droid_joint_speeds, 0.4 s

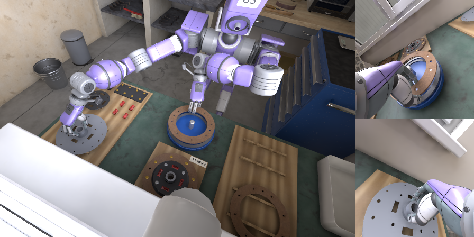R joints 109 36 -34 35 42 -65 3, 726 -463 49, 0 0 -100, 96 -28 0, 29, tips 15 24 124, 24 68 125, 7 69 125, -10 43 56. L joints 142 3 -101 125 72 -102 138, 395 -53 67, 4 1 -100, -95 -30 -4, 28, tips 14 -25 124, 25 -69 126, 7 -68 125, -10 -43 56. Torso joints 288. Base. Camera 960 51 730, -57 -17 -80, -39 92 7

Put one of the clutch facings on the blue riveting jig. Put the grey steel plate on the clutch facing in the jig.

[0.00, 0.00, 0.00, 0.00, 0.00, 0.00, 0.00, 0.85, 0.000, 0.000, 0.000, 0.000, 0.000, 0.000, 0.000, 0.000, 0.000, 0.000, 0.000, 0.000, -0.02, -0.01, -0.01, -0.02, 0.00, -0.01, 0.04, 0.86, 0.004, 0.002, 0.000, 0.000, 0.000, 0.000, 0.000, 0.000, 0.000, 0.000, 0.000, 0.000, 0.000, 0.000, 0.000, 0.000]
